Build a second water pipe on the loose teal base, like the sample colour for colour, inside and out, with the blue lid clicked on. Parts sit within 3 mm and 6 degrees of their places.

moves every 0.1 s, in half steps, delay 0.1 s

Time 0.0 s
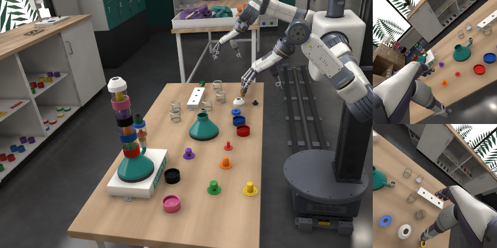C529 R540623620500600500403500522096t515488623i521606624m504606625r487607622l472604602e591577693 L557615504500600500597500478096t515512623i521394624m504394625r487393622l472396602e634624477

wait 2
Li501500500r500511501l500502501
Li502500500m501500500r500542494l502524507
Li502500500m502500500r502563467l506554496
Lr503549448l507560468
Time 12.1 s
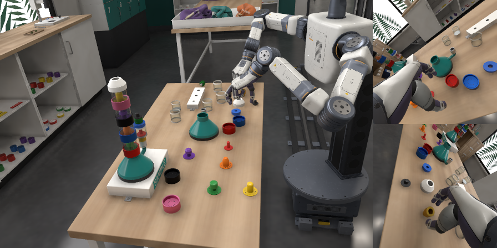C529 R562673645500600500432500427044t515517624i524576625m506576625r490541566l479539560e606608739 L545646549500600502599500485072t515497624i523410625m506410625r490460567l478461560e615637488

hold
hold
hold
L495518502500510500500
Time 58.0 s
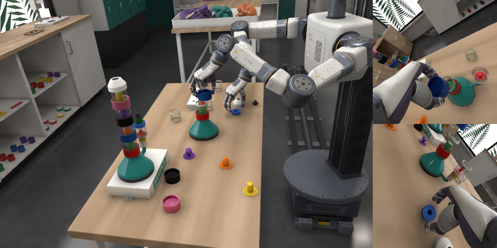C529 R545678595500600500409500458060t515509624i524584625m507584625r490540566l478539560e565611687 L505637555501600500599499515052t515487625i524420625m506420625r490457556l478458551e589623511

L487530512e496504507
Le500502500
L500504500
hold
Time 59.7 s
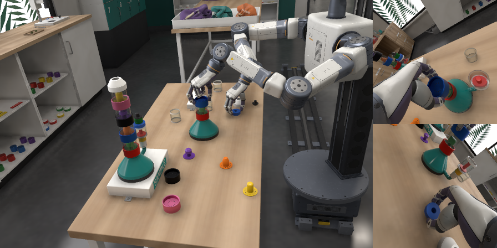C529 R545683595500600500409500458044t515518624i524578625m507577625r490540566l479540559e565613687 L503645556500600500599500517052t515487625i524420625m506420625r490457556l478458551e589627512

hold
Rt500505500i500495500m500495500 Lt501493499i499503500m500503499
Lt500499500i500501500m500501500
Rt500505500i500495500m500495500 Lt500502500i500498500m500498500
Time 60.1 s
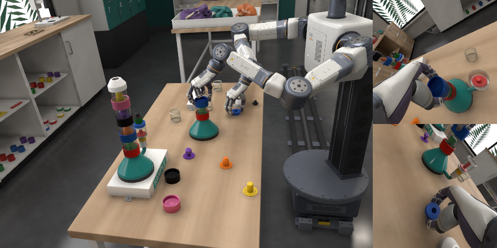C529 R545683595500600500409500458042t515518625i524575625m507575626r490540566l479539560e565614687 L503646556500600500599500517053t515487625i524420625m506419625r490457556l478458551e589627512

Rt500501500i500499500m500499500 Lt500504500i500496500m500496500
Rt500505499i500498500m500498499r500500499l500500499 Lt500504500i500495500m500495500
Rt500510498i499496499m499496498r500500497l500500497 Li500497500m500497500r500500501
Rt501513498i499495499m499494498l501500497 Lr500501502l500500503
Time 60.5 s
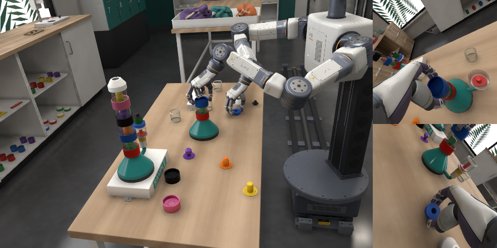C529 R545683595500600500409500458040t515519624i524574625m506574625r490540565l479539559e565614687 L503646556500600500599500517062t515492625i524415625m506415625r490457556l478458551e589627512

Rr500500497 Lr500502506l501502505
Ri500494499m500494499r500500497l501501497 Lr500501504l501502506
Rr500500497 Lr500501507
Rr500500497l500500498
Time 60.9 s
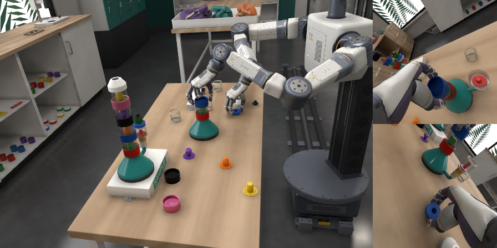C529 R545683595500600500409500458039t515520624i524573625m506574625r490540561l479540555e565614687 L503646556500600500599500517062t515492625i524415625m506414625r490459562l479460557e589627512

Rr500500497l500500498 Lr500501503l500500502
Lr500500502
R500498500 L500498500
R498478499r500501498l500501498 L500480500l500501501
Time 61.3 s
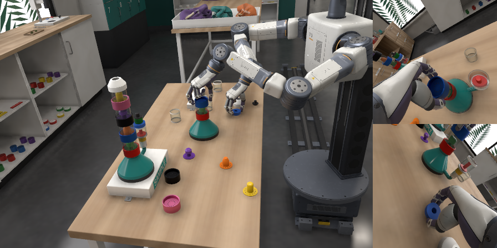C529 R545683595500600500409500458039t515520624i524573625m506574625r490540558l479540553e565614687 L503646556500600500599500517062t515492625i524415625m506414625r490460566l479460559e589627512

R496452496 L502460496t500496500i500505500m500505500
R484424487 L503458477t500489500i500511500m500511500
R469408478r499501499l500501499 L505472449i500505500
R453400469 L510494418t500497500i500505500m500505500
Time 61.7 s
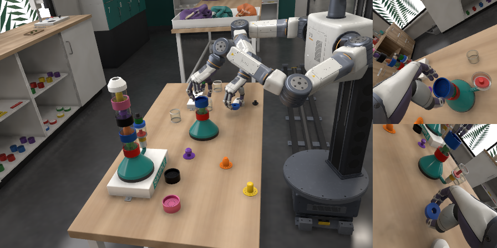C529 R542670593500600500409500458039t515520624i524573625m506574625r490541557l478541551e564606686 L504639552500600500599500517045t515484625i524423625m506424625r490460566l478461560e590624510

R441404466 L515512400t500497500m500502500
R429410467t500512498r500502499 L523526393t500497499i499504499m500502499r500500499l501500499e550512436
R419416470 L526534395t500498500i500501500m500501500r499500500l501500500e557514435
R409428472 L529544398
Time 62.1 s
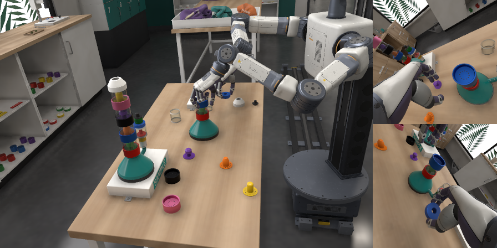C529 R528651587500600500409500458039t515520624i524573625m506574625r490543556l478542551e564597680 L508643531500600500599500517039t515481624i524426625m506426625r490460566l479461559e599626498

R401444475 L529548403
R400468481 L530552405
R408488487 L533556407
R438514494 L536562411
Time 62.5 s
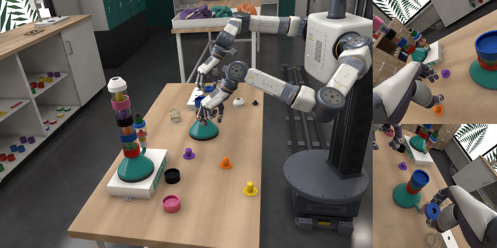C529 R509644583501600500409501458039t515520624i524573625m506574625r490543555l478542551e563596671 L514653512500600500599500517041t515481625i524425625m506426625r490460566l479461560e612631488

R472530497 L536564415
R493526501 L534568423
R499512502 L531566435
L521560459e538506483
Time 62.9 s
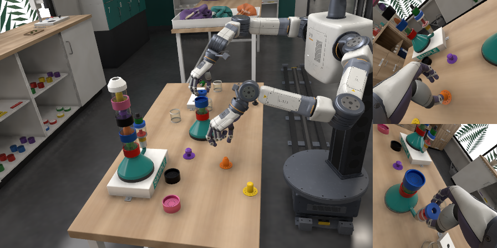C529 R505648582500600500409500458039t515520624i524573625m506574625r490543555l478542551e562598669 L520666496500600500599500517041t515481625i524425625m506426625r490460566l479461560e624634481

L513550479
L504530496
L501512498
R500500500
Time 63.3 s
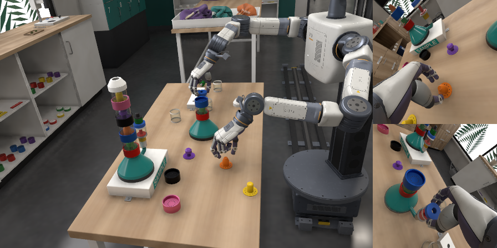C529 R505648582500600500409500458039t515520624i524573625m506574625r490543555l478542551e562598669 L522673493500600500599500517041t515481625i524425625m506426625r490460566l479461560e627635480

Rt502511498i499494499
hold
L499502502t500496500i499502500m500502500
R501502498 L499504502t501492498i499504499m500504499r500500497l500500498
R501504498 L500508500t500497500i500502500m500501500r501500500l500500499
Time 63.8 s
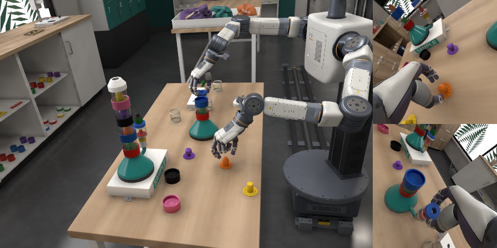C529 R505648582500600500409500458039t516520624i524573625m506574625r490543555l478542551e562598669 L522673494500600500599500517037t515479625i524426625m506427625r490460566l479461560e626635480

R501506498 L500510500t500501500i500501500m500501500l500500501
L500514500i500499500m500499500r500500501l500500501
R500504500 L500514500t500496500i500502500m500502500
R500504500 L500514500t499500500i500499500m500499500
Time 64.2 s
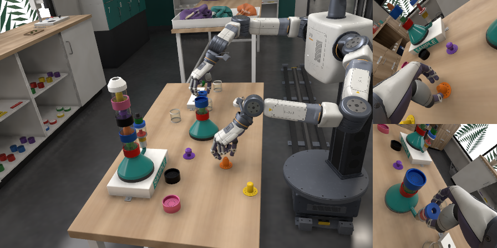C529 R506649582500600500409500458039t516520624i524573625m506574625r490543555l478542551e562599669 L522676494500600500599500517035t515478624i523428625m506428625r490460566l479461560e627636481

R500506500 L500512500t500496499i500502500m500502500r500500499
R500504500 L500512500t500501500i500499500m500499500r500500501
R500504500 L500512500t500495500i500502500m500502500r500500499
R500504500 L500512500t500502500i500501500m500500501r500500501
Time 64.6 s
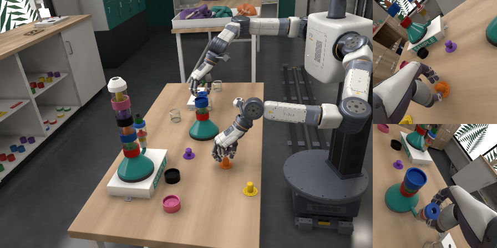C529 R506650582500600500409500458039t516520624i524573625m506574625r490543555l478542551e562599669 L522678494500600500599500517031t515475624i524429625m506429625r490460566l478461559e627637481

R500504500 L500512500t500497500i500502500m500502500r500500499
Rt500512498i499494499 L500508500t500499500i500499500m500501500r500500501
L500504500t500495499i500502500m500502499r500500499l501500499
Lt500501500m500502500r500500501l501500500
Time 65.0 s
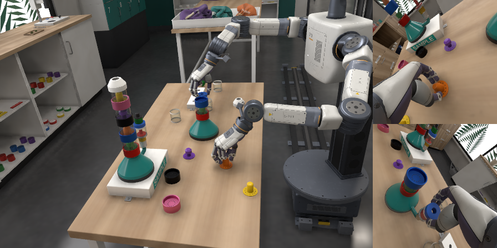C529 R506650582500600500409500458039t515520624i524573625m506574625r490543555l478542551e562599669 L522680494500600500599500517027t515472624i524430625m506431625r490460566l479461559e627638481

Lt500499500i500501500r500500499
Lt500501500i500501500m500502500r500500501
Lt500497500i500504500m500505500
hold
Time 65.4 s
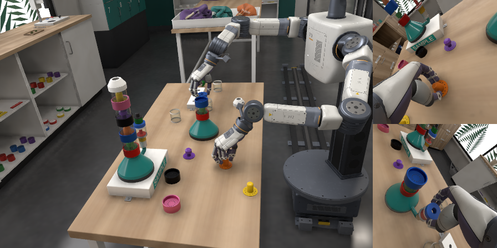C529 R506650582500600500409500458039t515520624i524573625m506574625r490543555l478542551e562599669 L522680494500600500599500517024t515472624i523433625m506434625r490460566l479461559e627638481

Li500504500m500502500
Lt500502500i500504500m500499500
Li500505500
Lt500496499i500501499m500503499r500500499
